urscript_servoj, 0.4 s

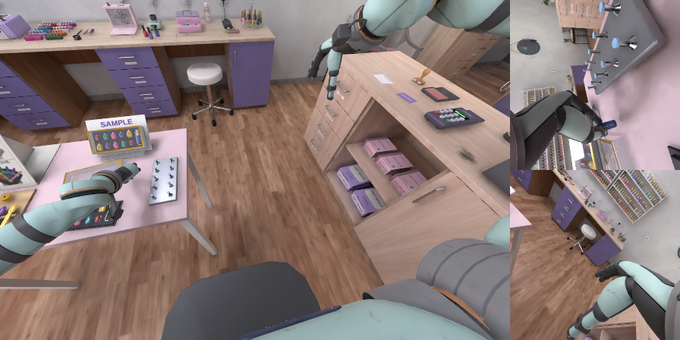R joints 127 90 -99 117 -115 79 -147, 500 -267 323, 0 0 -100, 100 0 0, 81, tips 13 -10 103, 18 89 104, 3 90 105. L joints 31 64 -38 115 31 -62 22, 545 306 42, 50 50 -71, -70 71 0, 1, tips 13 -29 105, 13 -48 105, 5 -37 58. Torso joints 218. Base. Camera 150 -18 530, 55 -16 -82, -23 -97 4
servoj([2.2173, 1.5733, -1.7240, 2.0406, -2.0003, 1.3753, -2.5673]) # right
rq_move(0) # right
set_thumb([0.013, -0.010, 0.103]) # right
set_index([0.018, 0.089, 0.104]) # right
set_middle([0.003, 0.090, 0.105]) # right
servoj([0.5449, 1.1120, -0.6657, 2.0101, 0.5394, -1.0808, 0.3800]) # left
rq_move(253) # left
set_thumb([0.013, -0.029, 0.105]) # left
set_index([0.013, -0.048, 0.105]) # left
set_middle([0.005, -0.037, 0.058]) # left
set_torso([0.218])
set_base([0.000, 0.000, 0.0000])

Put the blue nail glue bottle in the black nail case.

servoj([0.5656, 1.1342, -0.6535, 2.0346, 0.5910, -1.1119, 0.3805]) # left
rq_move(255) # left
set_thumb([0.013, -0.034, 0.103]) # left
set_index([0.014, -0.043, 0.104]) # left
